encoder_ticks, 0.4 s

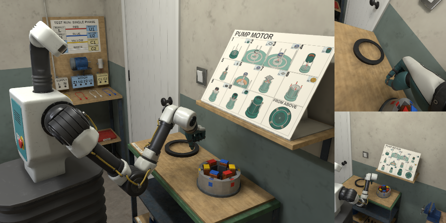R joints 35 5 112 23 -100 -17, 569 -194 123, 13 4 -99, 87 47 14, 0, tips 15 37 125, 17 51 126, 6 44 74, -10 41 66, -21 39 60. Torso joints 326. Base. Camera -241 -1025 693, 59 74 -33, 78 -63 -1
2447,2105,3318,2315,909,1858,0,15,37,125,17,51,126,6,44,74,-10,41,66,-21,39,60,326,0,0,2048

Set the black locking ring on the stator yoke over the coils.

2461,2098,3281,2343,913,1812,1,15,33,125,16,57,126,6,44,74,-10,41,66,-21,39,60,326,0,0,2048
